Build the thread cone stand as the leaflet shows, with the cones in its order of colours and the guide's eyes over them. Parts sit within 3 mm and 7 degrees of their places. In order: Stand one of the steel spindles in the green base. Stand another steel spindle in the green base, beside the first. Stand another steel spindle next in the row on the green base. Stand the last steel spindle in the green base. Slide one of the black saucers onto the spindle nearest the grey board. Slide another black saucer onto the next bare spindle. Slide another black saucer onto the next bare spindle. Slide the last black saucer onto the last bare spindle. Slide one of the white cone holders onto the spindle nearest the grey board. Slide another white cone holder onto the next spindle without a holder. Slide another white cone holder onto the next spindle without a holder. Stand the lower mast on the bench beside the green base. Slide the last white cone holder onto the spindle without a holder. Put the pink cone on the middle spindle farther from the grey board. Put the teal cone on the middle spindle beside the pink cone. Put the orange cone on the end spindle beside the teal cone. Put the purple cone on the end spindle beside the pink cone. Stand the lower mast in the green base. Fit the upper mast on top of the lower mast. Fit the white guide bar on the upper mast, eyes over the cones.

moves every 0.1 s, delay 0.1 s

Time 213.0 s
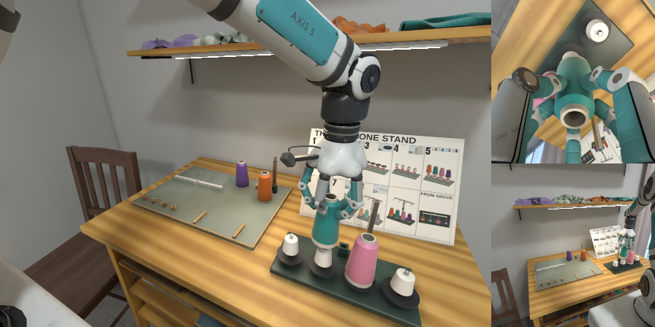C525 R539574343500600500567500574039t500475647i526492646m517524647r483523646l475492646e456473298

hold
hold
hold
hold
R497499500
hold
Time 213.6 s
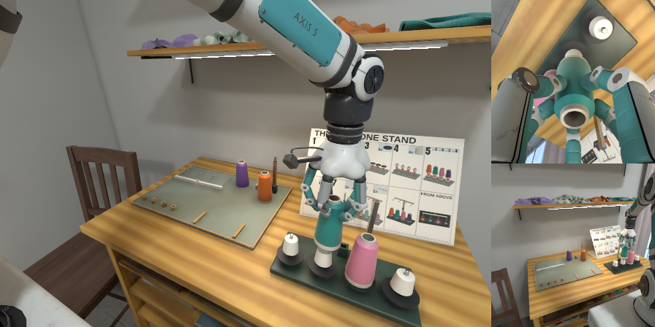C525 R539574343500600500567500574039t500475647i526492646m517524647r483523647l475492646e456473298

hold
hold
R499506499
R499514498501500500500
R499518498
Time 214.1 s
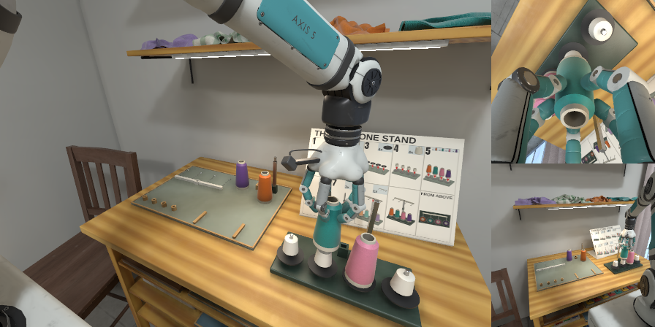C525 R539576343500600500567500574039t500475647i526492646m517524647r483523647l475492646e456473298

R499518499
R499518500
R499518499
R499518499
R500517499
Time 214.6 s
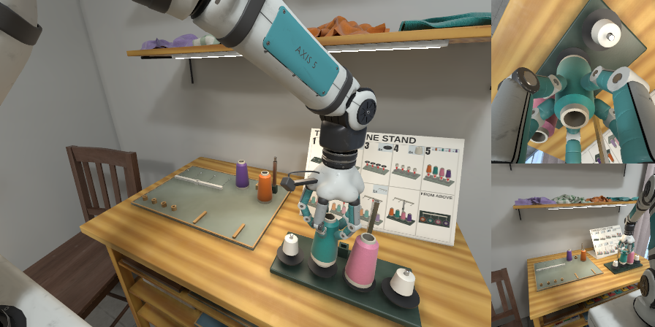C525 R539587343500600500567500574039t500475647i526492646m517524647r483523647l475492646e459476300

R499512499
R499507499
R499502500
hold
hold
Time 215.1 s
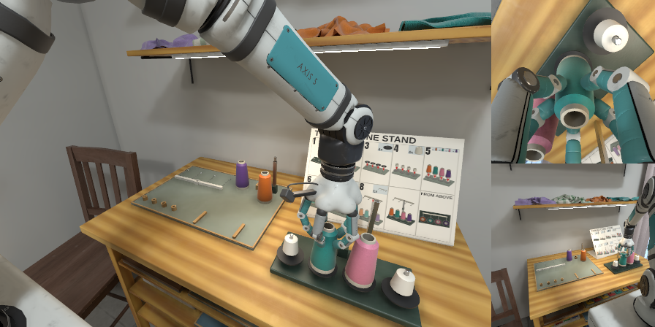C525 R539592343500600500567500574039t500475647i526492646m517524647r483523647l475492646e462477301

R500499499i490505496m492487494r508488494l510505496
Rt500507497i492504497m494490496r506491496l508504497
R499500499t500502499i497501499m498497499r502497499l503501499
Rt500499500i500500499m500501500r499500500l500500499
Ri501500500l499500500
R499499499t500499500m501500500r500501500l499500500
R499498499i501500500m501500500r500501500l499500500
